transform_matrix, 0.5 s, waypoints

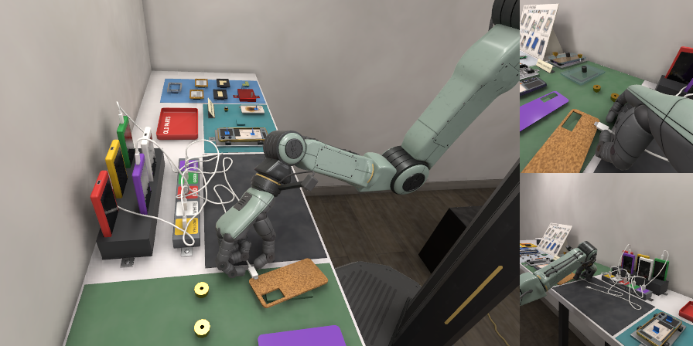R 303 537 6, -43 21 -88, 43 90 1, 8, tips 22 37 129, 24 76 130, 8 52 89, -13 49 79. Base. Camera 107 832 532, 44 -66 -61, -79 -61 9
matrix: -0.791 0.432 -0.433 0.303 0.375 0.902 0.213 0.537 0.483 0.006 -0.876 0.006; gripper: 0.008; thumb: 0.022 0.037 0.129; index: 0.024 0.076 0.130; middle: 0.008 0.052 0.089; ring: -0.013 0.049 0.079
base: 0.000 0.000 0.000

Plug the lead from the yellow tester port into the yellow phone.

matrix: -0.746 0.487 -0.454 0.310 0.416 0.873 0.254 0.530 0.520 0.000 -0.854 -0.001; thumb: 0.022 0.036 0.129; index: 0.023 0.075 0.131; middle: 0.008 0.052 0.090
